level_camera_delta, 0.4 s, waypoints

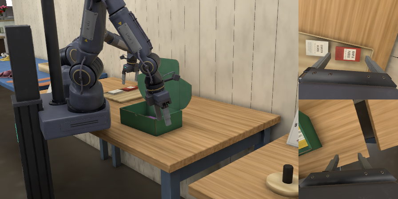R 38 404 1169, 19 98 9, 43 0 -90, 60. L -150 462 2170, -15 98 15, 67 -1 74, 110. Base. Camera 531, -1 27 96, 100 4 0

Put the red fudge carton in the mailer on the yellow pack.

R500500500500500500500 L499547499500500500500 B500500500
